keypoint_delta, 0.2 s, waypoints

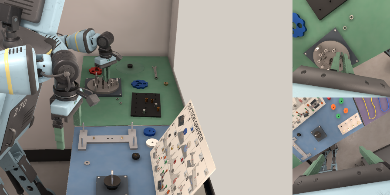R -192 657 930, 0 100 0, -23 0 -97, 110. L -170 946 1849, 1 100 0, -70 0 -72, 11. Base. Camera 1047, 2 50 87, 100 -4 0

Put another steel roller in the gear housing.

R500500500 L459503528505500510489500494 B500500500
